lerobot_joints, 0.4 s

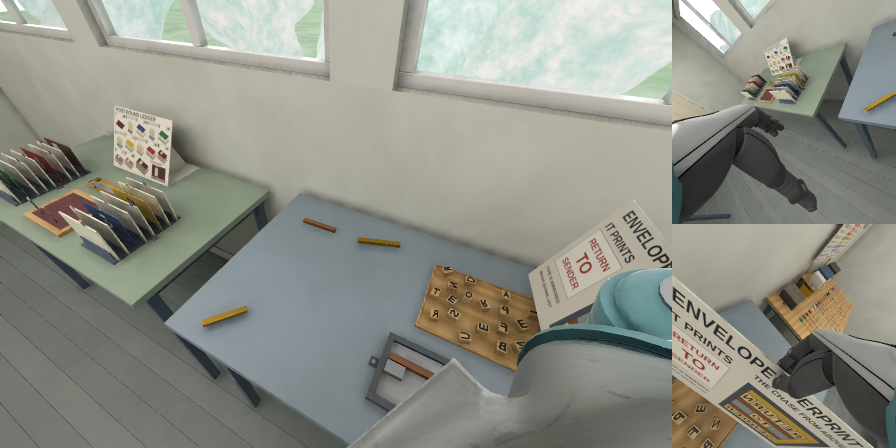R joints 75 139 -87 109 77 -89 115, 15 -670 334, 17 14 -98, -77 -60 -22, 0, tips 14 41 124, 22 53 125, 5 53 125. L joints 33 50 -7 132 51 -107 37, 407 309 380, 0 0 -100, -100 0 0, 96, tips 15 12 123, 21 -106 124, 4 -106 125. Torso joints 496. Base. Head -33 43. Camera 92 -45 699, 62 -40 -68, -54 -84 0
{"right_j1.pos": 74.9, "right_j2.pos": 138.8, "right_j3.pos": -86.6, "right_j4.pos": 109.3, "right_j5.pos": 77.1, "right_j6.pos": -88.9, "right_j7.pos": 114.6, "right_grip.pos": 0, "right_thumb_x.pos": 14.1, "right_thumb_y.pos": 41.1, "right_thumb_z.pos": 123.7, "right_index_x.pos": 22.3, "right_index_y.pos": 52.8, "right_index_z.pos": 125.1, "right_middle_x.pos": 5.0, "right_middle_y.pos": 52.8, "right_middle_z.pos": 124.9, "left_j1.pos": 33.3, "left_j2.pos": 50.2, "left_j3.pos": -7.2, "left_j4.pos": 132.2, "left_j5.pos": 51.4, "left_j6.pos": -106.9, "left_j7.pos": 36.9, "left_grip.pos": 100, "left_thumb_x.pos": 15.2, "left_thumb_y.pos": 12.0, "left_thumb_z.pos": 123.1, "left_index_x.pos": 21.2, "left_index_y.pos": -105.7, "left_index_z.pos": 124.2, "left_middle_x.pos": 4.1, "left_middle_y.pos": -106.2, "left_middle_z.pos": 125.3, "t1.pos": 495.5, "forward.pos": 0.0, "left.pos": 0.0, "turn_left.pos": 0.0, "pan.pos": -32.6, "tilt.pos": 42.6}

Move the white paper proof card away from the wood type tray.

{"right_j1.pos": 75.5, "right_j2.pos": 139.5, "right_j3.pos": -90.3, "right_j4.pos": 98.0, "right_j5.pos": 76.9, "right_j6.pos": -85.6, "right_j7.pos": 109.5, "right_grip.pos": 0, "right_thumb_x.pos": 19.6, "right_thumb_y.pos": 73.9, "right_thumb_z.pos": 105.9, "right_index_x.pos": 19.4, "right_index_y.pos": 35.3, "right_index_z.pos": 116.7, "right_middle_x.pos": 5.0, "right_middle_y.pos": 36.5, "right_middle_z.pos": 115.5, "left_j1.pos": 33.3, "left_j2.pos": 50.2, "left_j3.pos": -7.2, "left_j4.pos": 132.1, "left_j5.pos": 51.4, "left_j6.pos": -106.9, "left_j7.pos": 36.9, "left_grip.pos": 100, "left_thumb_x.pos": 15.2, "left_thumb_y.pos": 12.0, "left_thumb_z.pos": 123.1, "left_index_x.pos": 21.2, "left_index_y.pos": -105.7, "left_index_z.pos": 124.2, "left_middle_x.pos": 4.1, "left_middle_y.pos": -106.2, "left_middle_z.pos": 125.3, "t1.pos": 495.5, "forward.pos": 0.0, "left.pos": 0.1, "turn_left.pos": 0.0, "pan.pos": -32.6, "tilt.pos": 42.6}
